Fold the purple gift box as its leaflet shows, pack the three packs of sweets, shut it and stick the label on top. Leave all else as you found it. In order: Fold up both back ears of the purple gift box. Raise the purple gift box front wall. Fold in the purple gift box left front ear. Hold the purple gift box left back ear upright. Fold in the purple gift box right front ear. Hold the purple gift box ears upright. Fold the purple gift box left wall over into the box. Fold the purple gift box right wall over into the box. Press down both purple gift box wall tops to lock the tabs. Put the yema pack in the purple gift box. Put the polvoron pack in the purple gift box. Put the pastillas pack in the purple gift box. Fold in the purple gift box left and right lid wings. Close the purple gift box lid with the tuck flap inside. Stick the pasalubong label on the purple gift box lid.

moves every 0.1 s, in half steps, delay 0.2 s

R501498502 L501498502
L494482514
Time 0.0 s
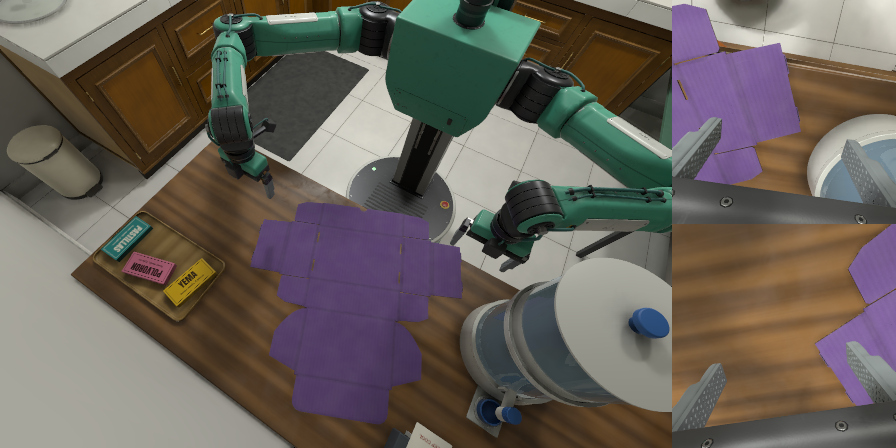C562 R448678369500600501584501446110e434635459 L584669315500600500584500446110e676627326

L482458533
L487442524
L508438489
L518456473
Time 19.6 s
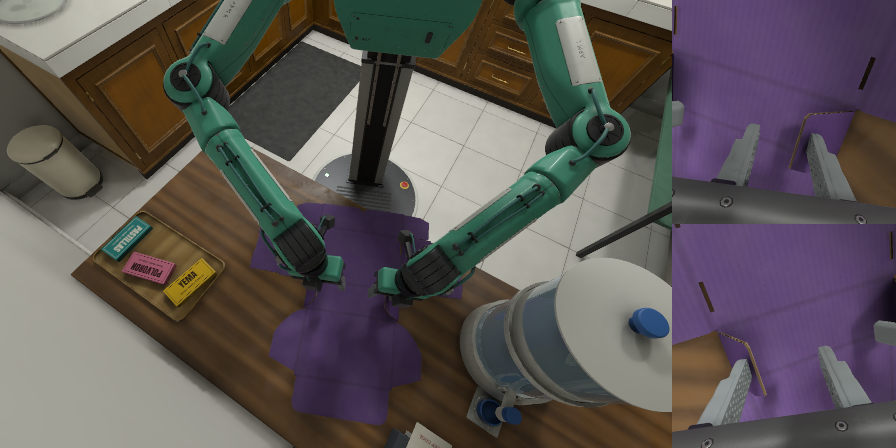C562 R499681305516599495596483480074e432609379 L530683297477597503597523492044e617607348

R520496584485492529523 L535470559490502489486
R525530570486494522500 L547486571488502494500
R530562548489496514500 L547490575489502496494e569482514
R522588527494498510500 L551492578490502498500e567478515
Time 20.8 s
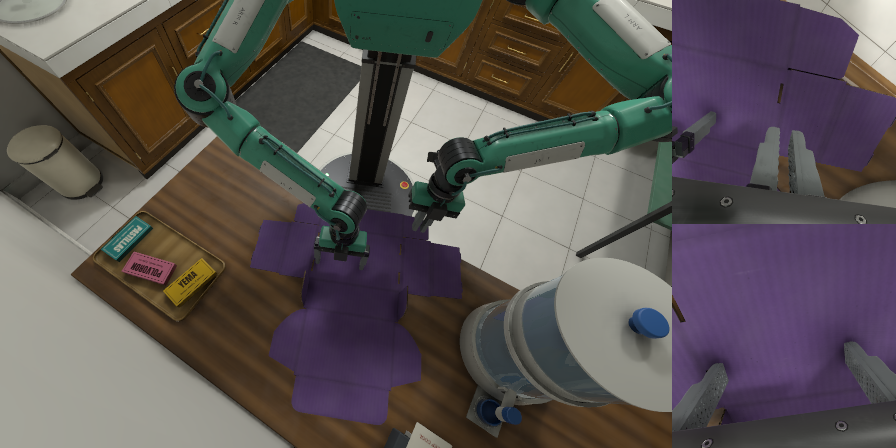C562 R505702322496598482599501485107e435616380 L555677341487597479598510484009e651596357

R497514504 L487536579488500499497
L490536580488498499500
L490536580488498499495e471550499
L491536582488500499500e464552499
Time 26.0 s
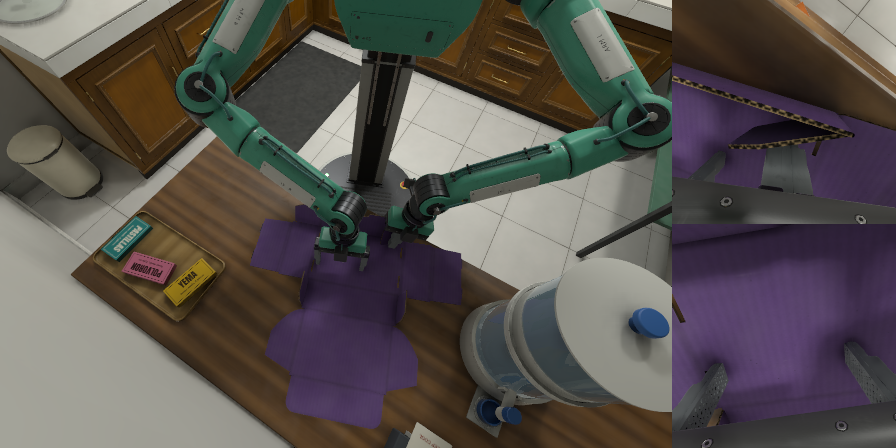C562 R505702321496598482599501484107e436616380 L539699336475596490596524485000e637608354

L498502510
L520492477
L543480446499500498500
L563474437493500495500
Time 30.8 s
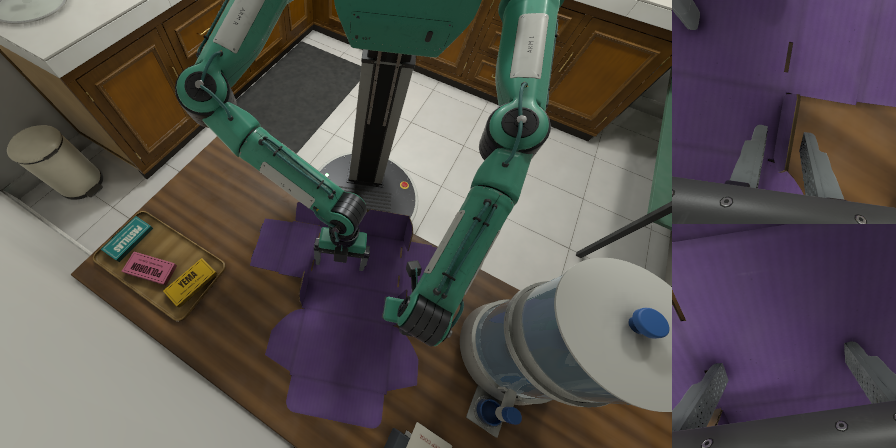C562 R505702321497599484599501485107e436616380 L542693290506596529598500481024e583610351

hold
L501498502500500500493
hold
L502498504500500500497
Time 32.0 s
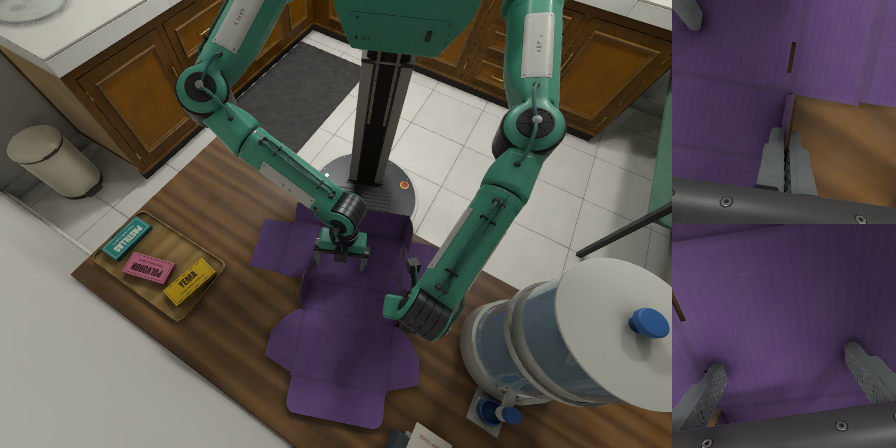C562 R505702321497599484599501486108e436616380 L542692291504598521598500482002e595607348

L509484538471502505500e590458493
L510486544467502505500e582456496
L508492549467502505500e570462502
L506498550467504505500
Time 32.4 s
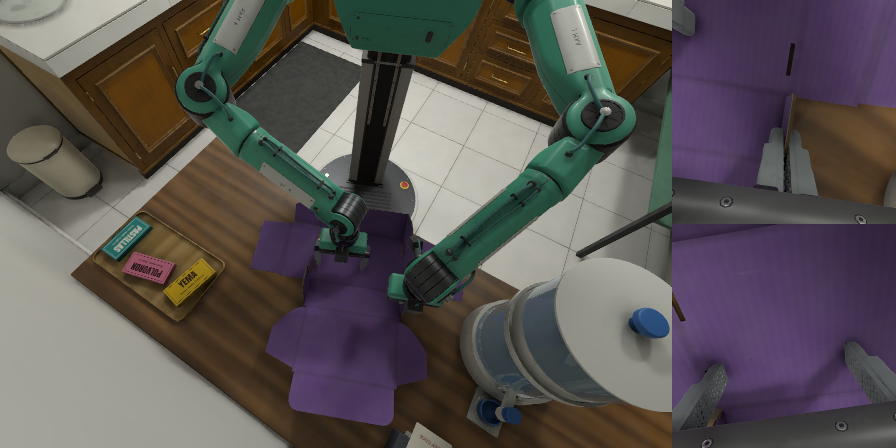C562 R506702321497599484599501487107e436616380 L544690296500600499598500482003e614598346

L507506552467504505500
L508516549468504507500
L507524548467502505500
L506532546470502503500
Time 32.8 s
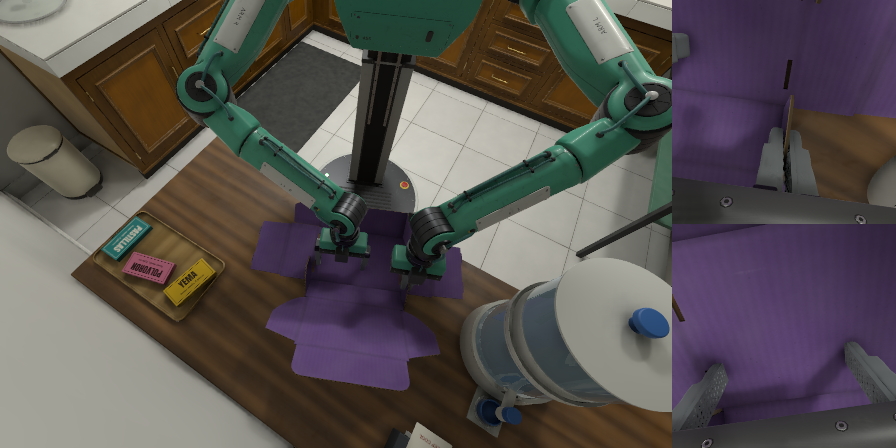C562 R506702321497599484599501487107e436616380 L546689304494596472598501482003e626593348

L506538541477502502500
L505538533486502502500
hold
hold
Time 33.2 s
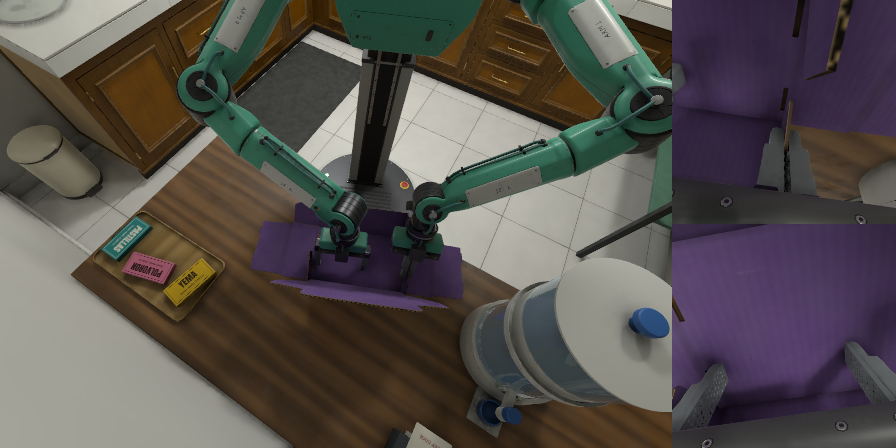C562 R506702321497599483599501487107e436616380 L547693311491588453598501482002e631598350

hold
L499512503504502498500
R493502499 L500516504e490504498
R491484500 L501522511502500499500e493508499
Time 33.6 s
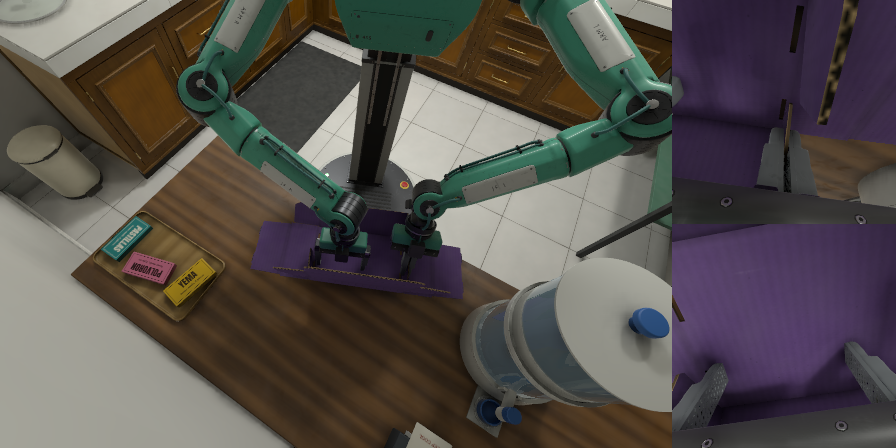C562 R506702321497599483599501487107e436616380 L547694312491588453598500482002e631598350

R489458501498504501481 L502528514e494514501
R488432508497502499500 L502532517502500499500
R485414516496500495460e460456508 L502526514
R482406522495500494500e450452515 L500520509503502501500
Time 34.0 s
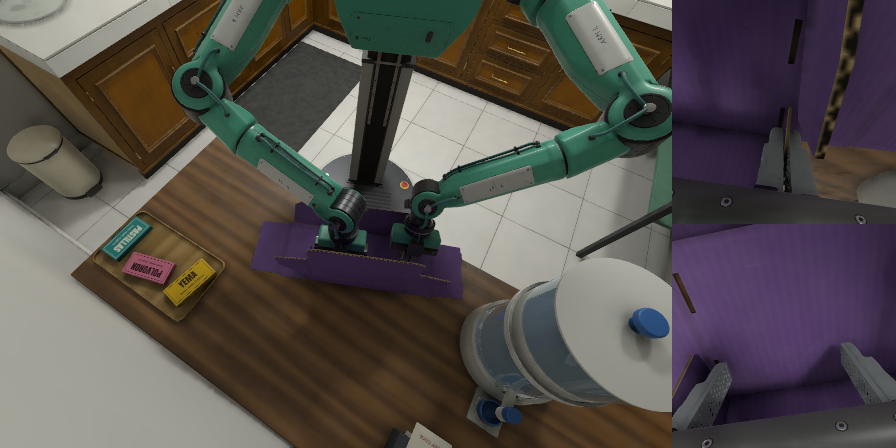C562 R504695321496598482599501485089e433612380 L547696314491587451598500482002e631600350

R473416535495500494470e441458526 L500514504
R462440554497500495500e434468538
R450466573499500494480
R445484584501500493500
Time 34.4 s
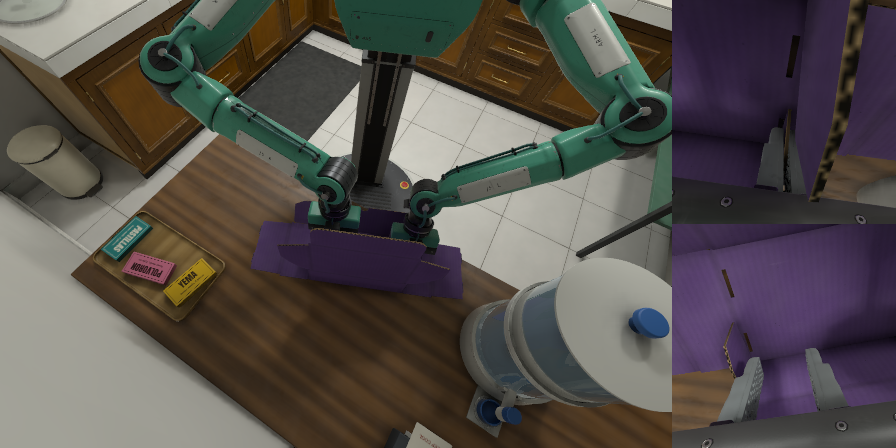C562 R499678329501598479599496485039e420603386 L547698315491587451598500482003e631601350

R440494593503500492480
R442500597503500492500
R447506598501500493500e432492581
R455514599502498495500
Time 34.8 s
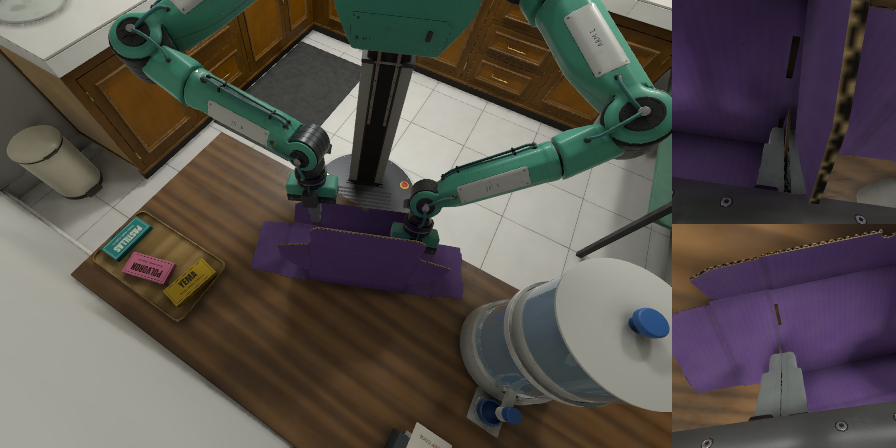C562 R487676347506598479598491485000e404602401 L547698315491587451598500482002e631601350

R462522596502498495500
R469532588502500495500
R481552558498500496500
R494574516494502501500
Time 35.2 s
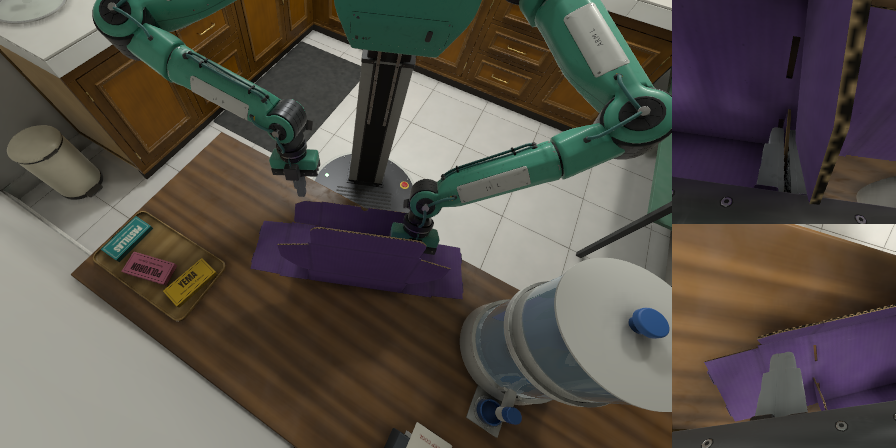C562 R478682368511597479598486486000e393602418 L547698315491587451598500482002e631601350

R501584479490502503500 L501508502
R503574461487502502500e523536478
R498552445489502501500
R492524428489500501500
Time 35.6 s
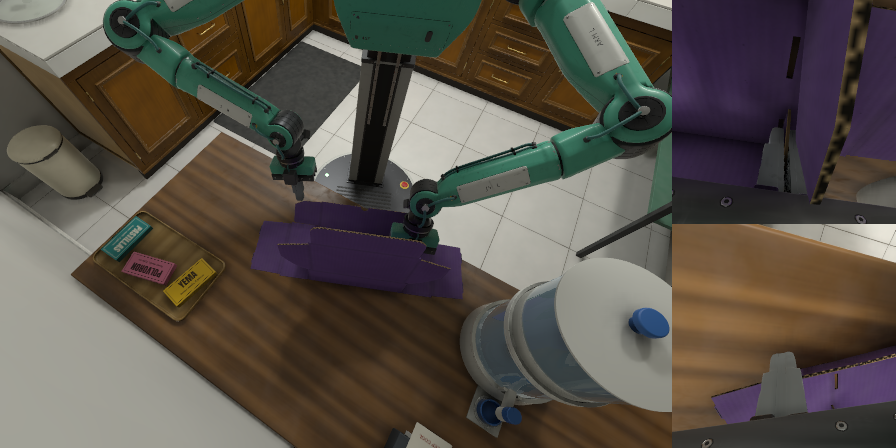C562 R478696365510596473598486486000e395610418 L547698315491587451598500482002e631601350

R494506414492500502500
R510498409
R531492416e540500436
R548482433504500498500
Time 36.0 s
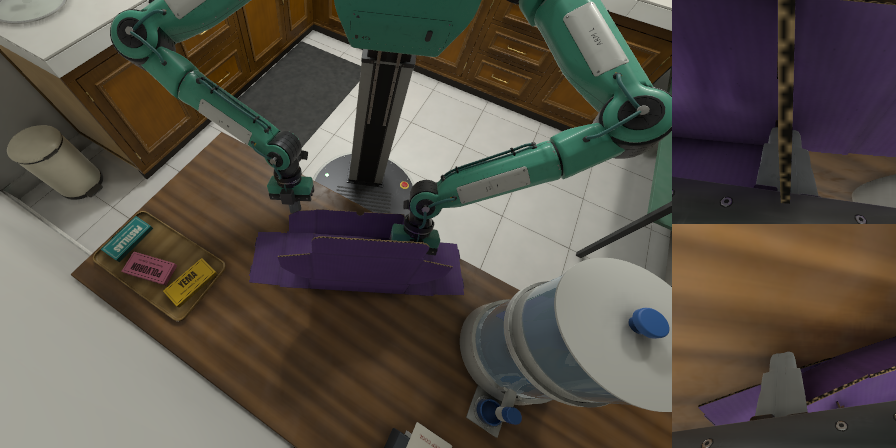C562 R477699347509595469598486486000e399612412 L547698314491587452598500483003e630601350

R566480453508498494500
R577488472513498489500
R581496492514498487500
R576506510513496485500e536516469
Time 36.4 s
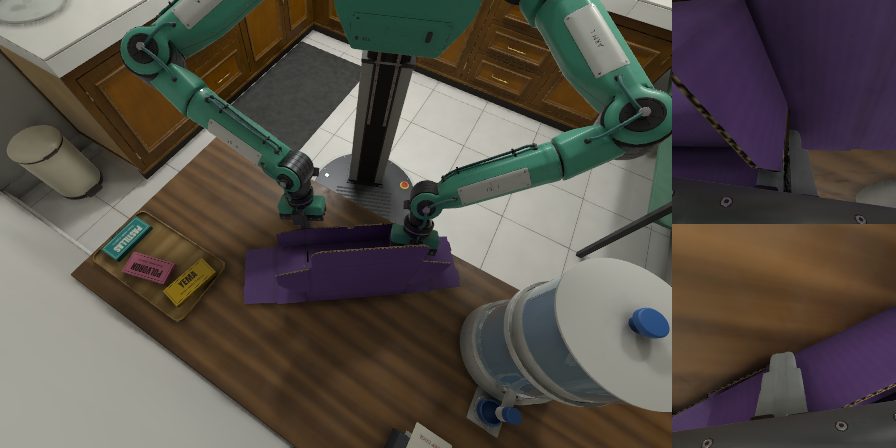C562 R488697339513596474598483486000e408612400 L547698314491587452599500483003e631601350

R564512527513496485500e526516481
R551516538512496488500e518518491
R534512535509498491500e512516497
R516506519
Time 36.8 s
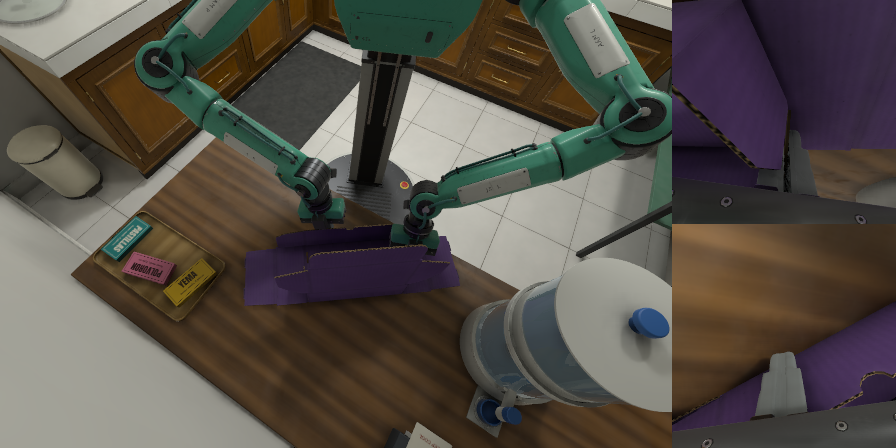C562 R502699343522596484596475486000e414616396 L547698314491587452598500482002e631601350

R486494494
R449478462499500503500
R419468450495502509500
R404468466490502516500
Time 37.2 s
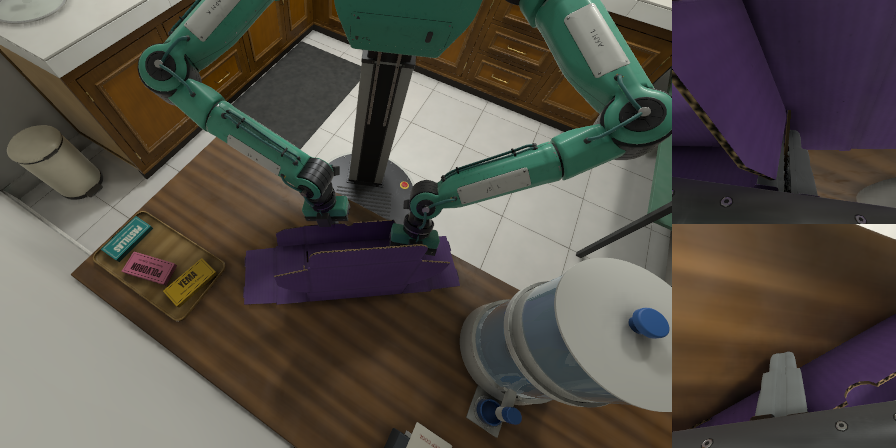C562 R497697340523596485596475486000e413615397 L547698314491587452598500482002e631601350

R420450485483504519500e464458522
R453420494476504520500e471452514
R486412494471504518516
R503432492468504517500
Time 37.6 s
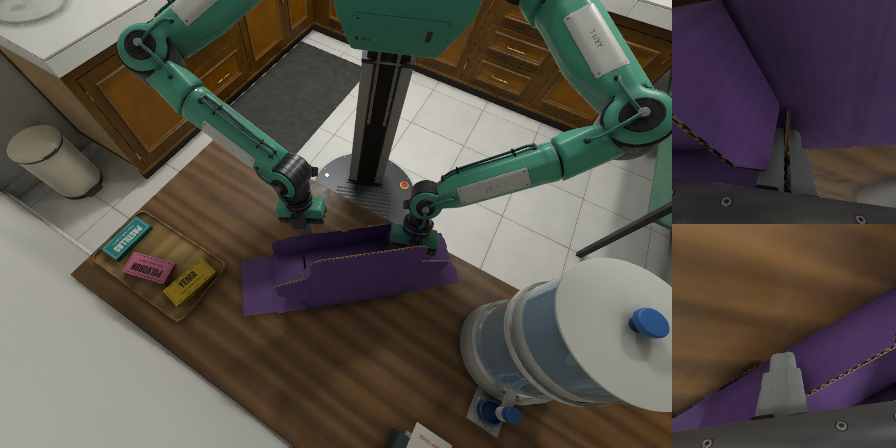C562 R484688337511596474598485486000e405606401 L547698314491587452598501482002e631601350

R511466490467504518538
R515498490464504517500
R516528488461502516514
R512554483463502515500e531556490
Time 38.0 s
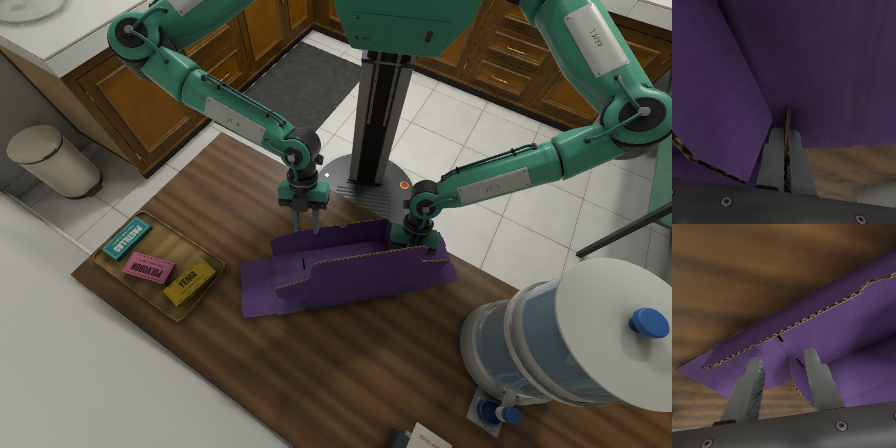C562 R485679335498588452599494486044e406606401 L547698314491587452598501482002e631601350

R506568484468502513500e531556492
R505564487477500509500e527548496
R502550486 L501504502502500499500
R502540477496498500500 L497500499509500500500
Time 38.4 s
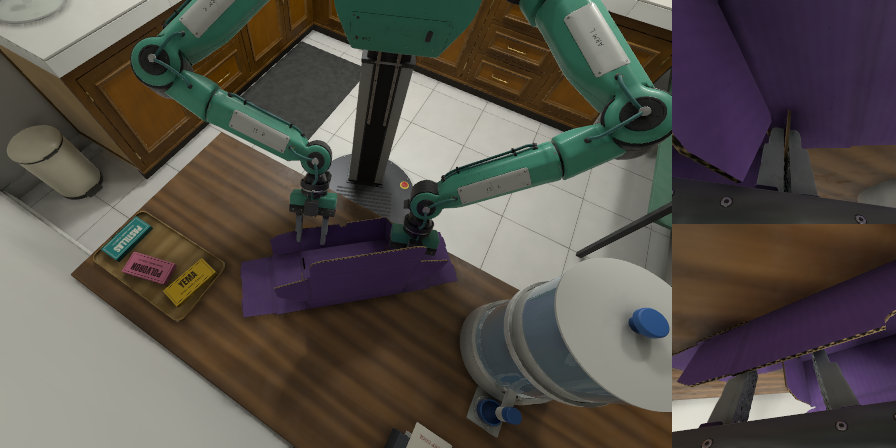C562 R486691331490574433599501485052e411617399 L548698315492587452598500483002e630601350

R499522470497500499489 L499496498513500498500
R500508478 L501494497513500500500
R500502487500500500493 L500494500511502499500
R499500494 L500494500
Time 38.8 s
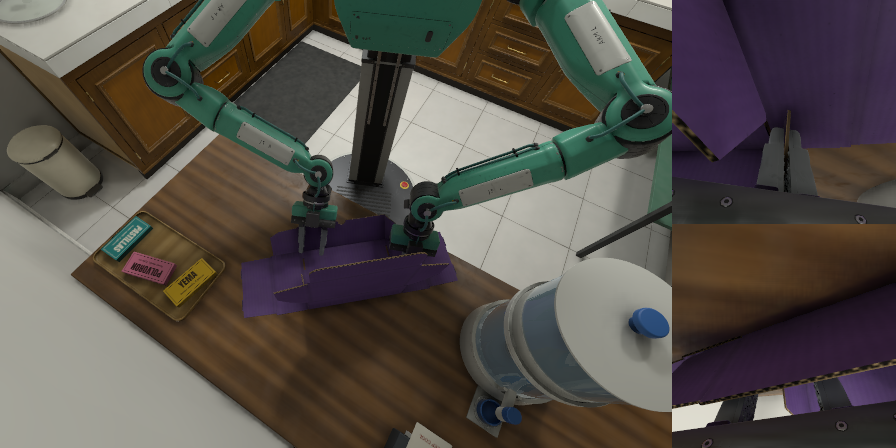C562 R486696326490573432599500485040e414620398 L547697314492591459598501482002e630599349

R499500498 L501496502501500497500
hold
hold
R502498504500500500464
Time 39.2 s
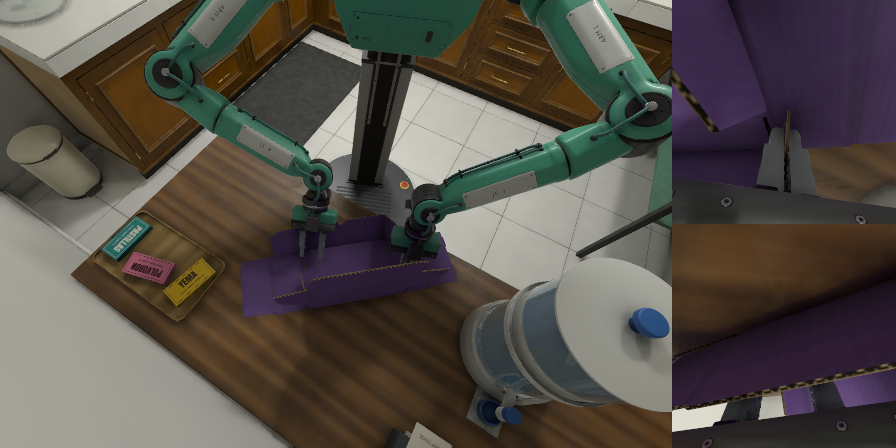C562 R486697325490573432599500486036e414620398 L547697314492592461598501482002e630598349

hold
R501498502
hold
hold
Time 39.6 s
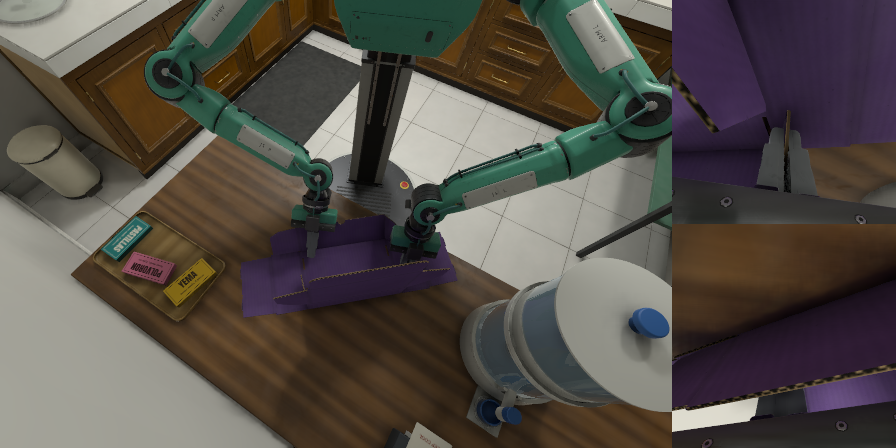C562 R486697325490573432599500486000e414620398 L547697314492592461598501482002e630598349

hold
hold
hold
R502496504 L504498503
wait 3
R502476519
R505454533501500497510e484478503
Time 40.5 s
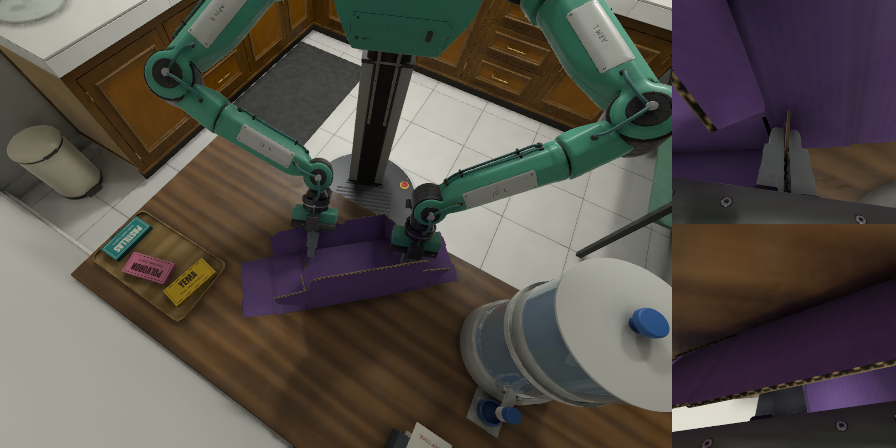C562 R486696325490573432599500486000e414620398 L547697314492592461598501482002e630598349

R502444537501504493506 L503498501
R499450531504508485510
R493458523507512477500
R489464514508514470508
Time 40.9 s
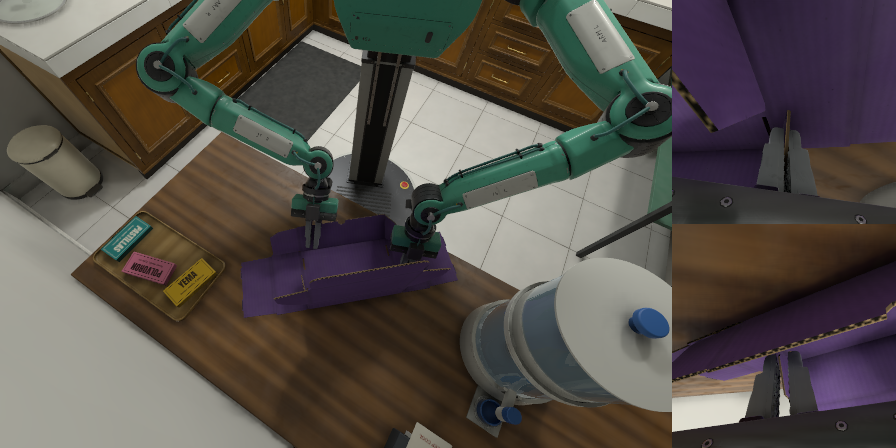C562 R487688331492574433599497484002e409616401 L547697314492592461598501482002e631598349

R485468511508516465500
R486468513510516464506e466482536
R485472514508518465500e470482534
R482478513507520468504
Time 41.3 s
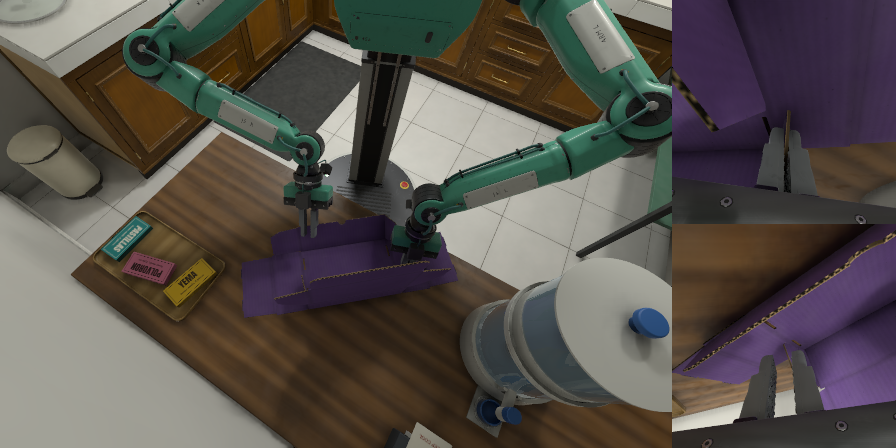C562 R484681334502578438593476473021e402613408 L547697314492592461598501482002e631598349

R475490512506524471500
R470500512505528473503
R469506515506532475500
R469508515504532476504
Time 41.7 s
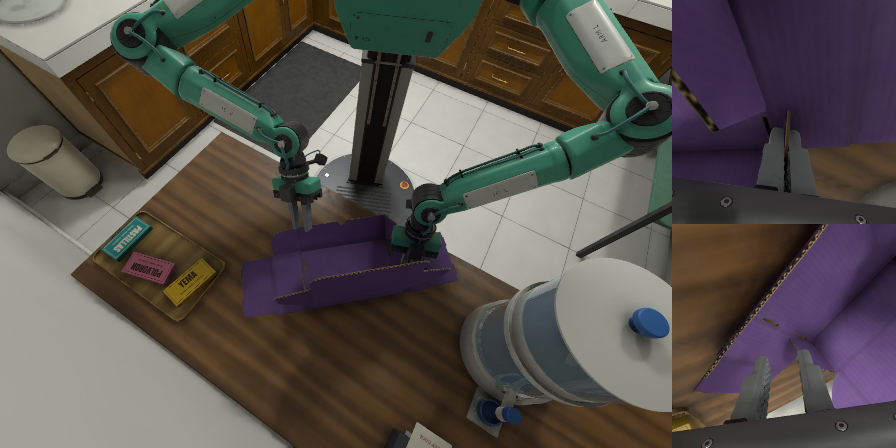C562 R480678336510580441580458458029e397612417 L547697314492592461598501482002e631598349

R468508513504532476500
R468508513504532476504e486502531
R467508514505532478500e487500528
R469508515505532478504e488502530
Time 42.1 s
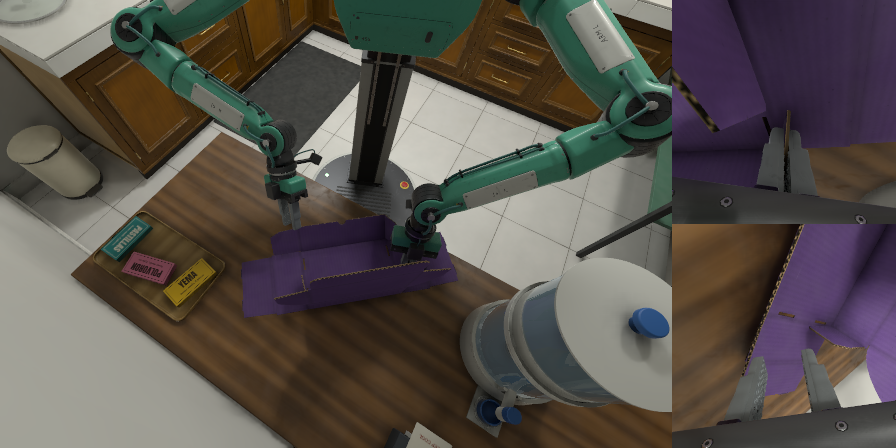C562 R473680339511580441559447439037e393613424 L547697314492592461598501482002e631598349

R469508515504532476500e489502532
R468506513502532477504
R467508514505532478500
R471506514503530479500
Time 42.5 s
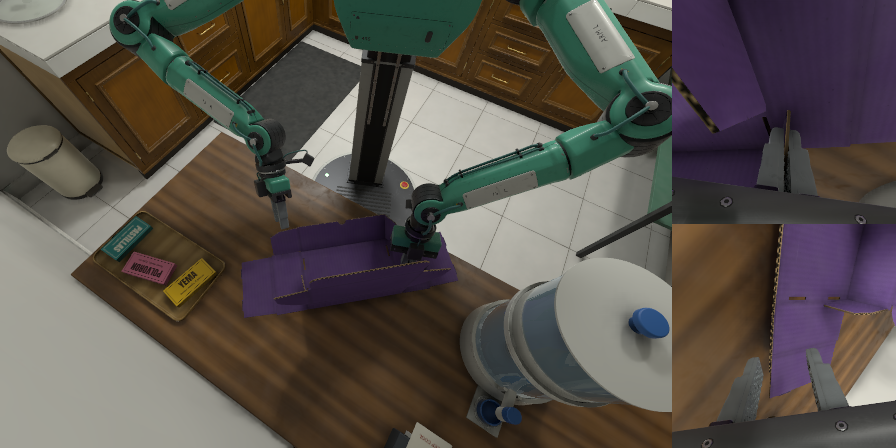C562 R466682341511580441534441427045e391613431 L547697314492592461598501482002e630598349

R482504509502518486500
hold
hold
hold
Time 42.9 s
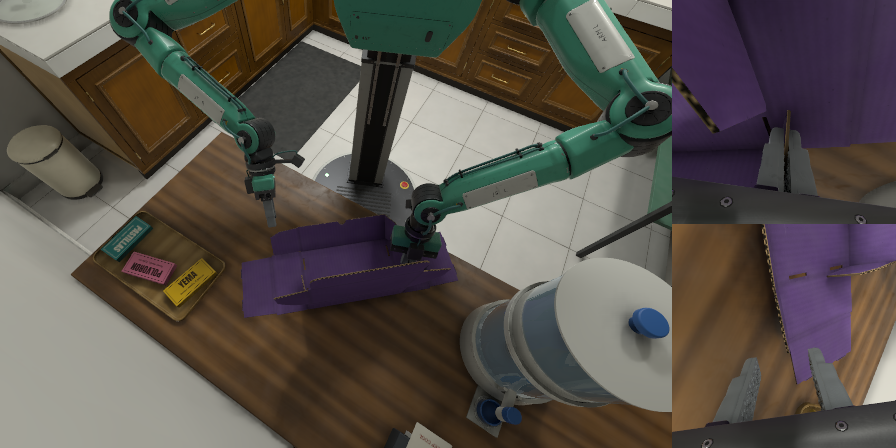C562 R461683343511580441513440421045e389613436 L547697314492592461598501482002e630598349

hold
R505512491503500501500
R508526479504500503493
R509532473503500501500
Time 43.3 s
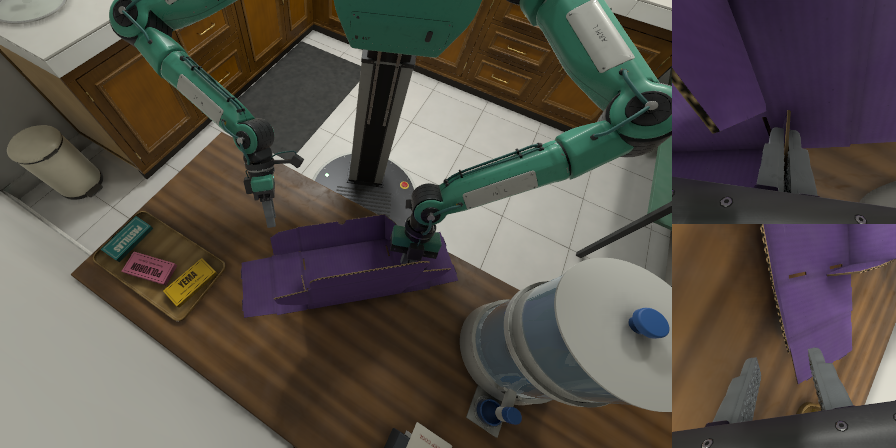C562 R461684343511580441514440421045e390614435 L547697314492592461598501482002e630598349

R508530476503500501492
R506528480
R506524484
R505516491
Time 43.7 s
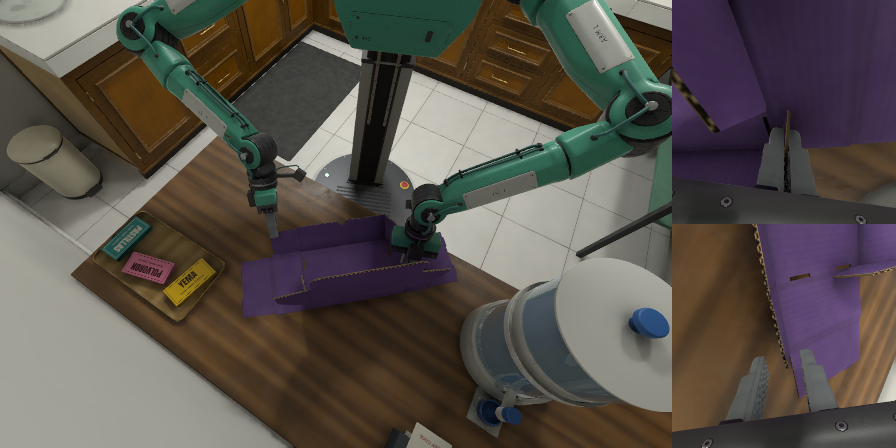C562 R462691337510582443514442420030e393618430 L547697314492592461598501482002e630598349

hold
hold
R501496502500500500470
Re500494491
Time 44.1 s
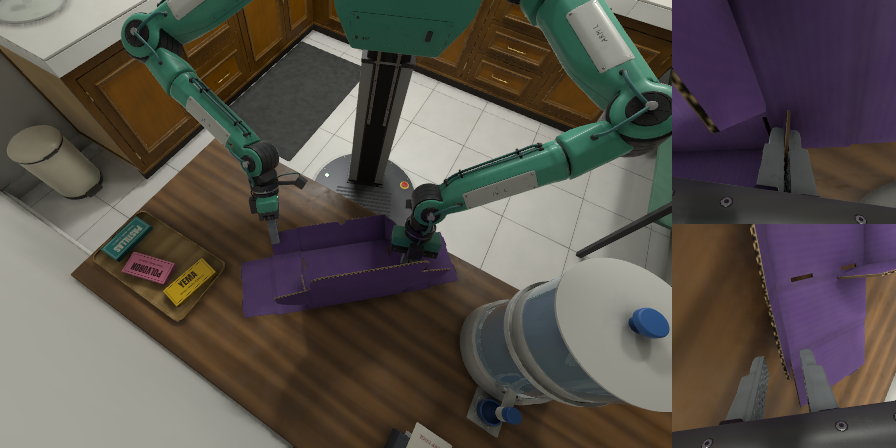C562 R463693335510582443514442420030e394620429 L547697314492592461598501482002e630598349

hold
hold
R504498503499498503500
R508494503498488510500
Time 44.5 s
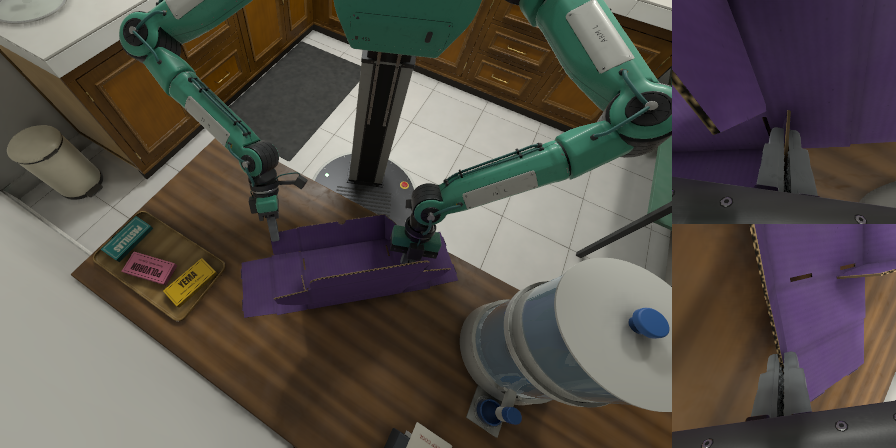C562 R463693335510582443514442420002e394619428 L547697314492592461598501482002e630598349

R512488503496476520500
R516486501497470526500
R519486502497468526500
R520486504497468526500
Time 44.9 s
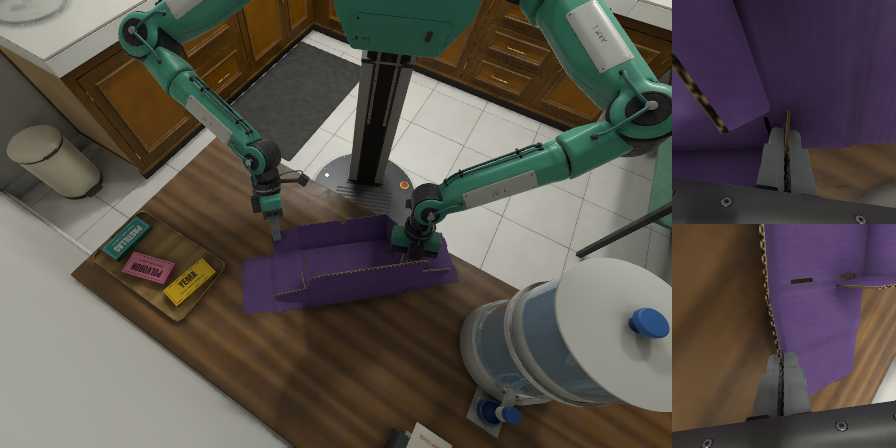C562 R464691335508581442532443424002e394618426 L547697314492592461598501482002e630598349

R522486505497468526500
R522488505497468526500
R524488504497468526500e510486471
R527488505500468527500 L501500502500500500500
